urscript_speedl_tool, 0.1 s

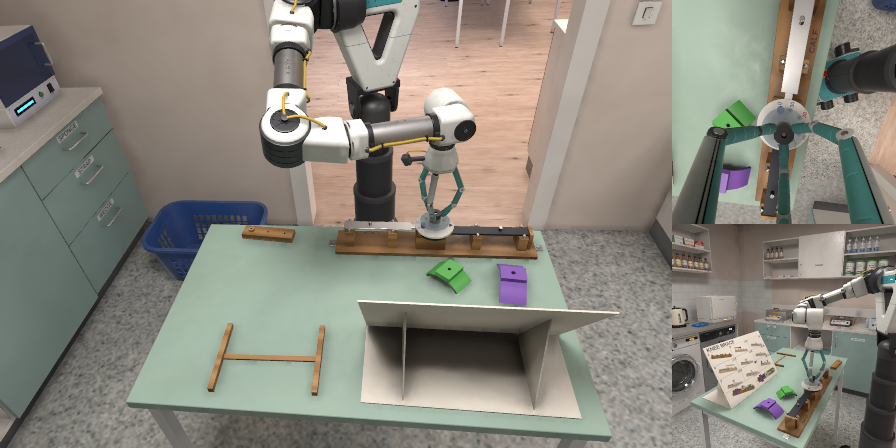R 208 762 934, 0 100 0, 46 0 89, 23, tips 0 -18 198, 15 10 199, -16 9 199. Base. Camera 877, -4 64 77, 100 7 0

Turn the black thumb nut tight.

speedl(in_tool([0.000, 0.000, 0.000, 0.02, -0.01, 1.22]), a=5)
rq_move(242)
set_thumb([0.000, -0.019, 0.010])
set_index([0.026, 0.004, 0.019])
set_middle([-0.023, 0.018, 0.010])
set_base([0.000, 0.000, 0.00])
